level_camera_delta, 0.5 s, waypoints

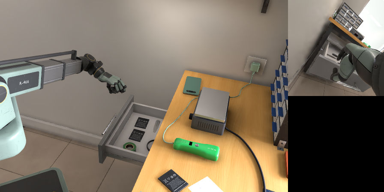R -91 902 1284, 35 93 -16, 83 -38 -41, 17, tips 17 24 107, 17 69 108, 6 43 74, -10 40 66. Camera 1017, 3 58 82, 100 -5 0

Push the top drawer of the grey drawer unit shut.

R495583506495503493501t500500500i499500500m500500500r500500500
